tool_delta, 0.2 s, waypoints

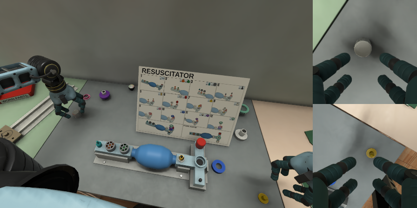R 356 453 98, 0 100 0, 32 0 -95, 23, tips 19 -20 131, 19 20 131, -19 20 131, -19 -20 131. L -355 519 394, 1 100 -1, 87 0 50, 40, tips 19 28 131, 19 -28 131, -19 -28 131, -19 28 131. Base. Camera 585, 0 77 64, 100 0 0

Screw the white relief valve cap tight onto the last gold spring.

R500500500500500500501t500500500i500500500m500500500r500500500 L504496505500501494499t500500500i500500500m500500500r500500500 B500500500
